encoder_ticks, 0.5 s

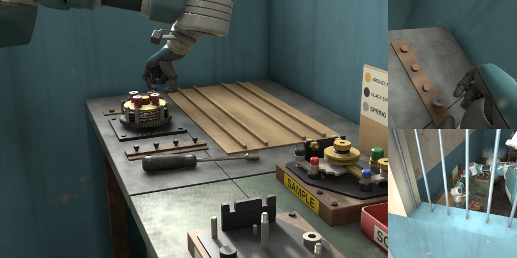R joints 76 36 -96 102 104 -52 -51, 436 26 33, 0 0 -100, -27 96 0, 18, tips 17 24 106, 17 70 108, 7 44 74, -10 41 66, -22 39 59. Torso joints 670. Base. Camera -208 -1208 411, 49 81 -33, 85 -52 -3
2916,2462,958,3206,3235,1460,1470,18,17,24,106,17,70,108,7,44,74,-10,41,66,-22,39,59,670,0,0,2048

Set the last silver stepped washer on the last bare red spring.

2932,2482,926,3272,3110,1530,1611,18,17,24,106,17,70,108,7,44,74,-10,41,66,-21,39,59,670,0,0,2048
